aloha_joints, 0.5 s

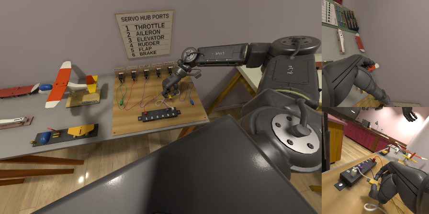R joints 90 69 -110 109 -43 58 116, 374 -200 44, -31 18 -93, 8 98 17, 3, tips 14 28 90, 16 49 92, 5 38 53, -9 35 47, -18 35 43. L joints -12 106 43 141 -111 60 -12, 461 211 361, 68 -69 -25, -56 -71 43, 81, tips 13 10 103, 18 -89 104, 3 -89 105, -11 -90 102, -24 -88 86. Torso joints 703. Base. Head -26 60. Camera 113 -29 490, 44 -21 -87, -43 -90 0
[-0.213, 1.857, 0.742, 2.452, -1.933, 1.041, -0.216, 1.00, 0.013, 0.010, 0.103, 0.018, -0.089, 0.104, 0.003, -0.089, 0.105, -0.011, -0.090, 0.102, -0.024, -0.088, 0.086, 1.573, 1.200, -1.926, 1.899, -0.742, 1.018, 2.017, 0.04, 0.014, 0.028, 0.090, 0.016, 0.049, 0.092, 0.005, 0.038, 0.053, -0.009, 0.035, 0.047, -0.018, 0.035, 0.043, 0.703, 0.000, 0.000, 0.000, -0.446, 1.053]

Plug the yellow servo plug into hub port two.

[-0.214, 1.857, 0.742, 2.452, -1.933, 1.040, -0.216, 1.00, 0.013, 0.010, 0.103, 0.018, -0.089, 0.104, 0.003, -0.089, 0.105, -0.011, -0.090, 0.102, -0.024, -0.088, 0.086, 1.528, 1.251, -1.821, 2.001, -0.683, 0.987, 1.655, 0.00, 0.016, 0.034, 0.088, 0.017, 0.041, 0.088, 0.005, 0.038, 0.053, -0.009, 0.036, 0.047, -0.018, 0.034, 0.043, 0.703, 0.000, 0.000, 0.000, -0.445, 1.051]
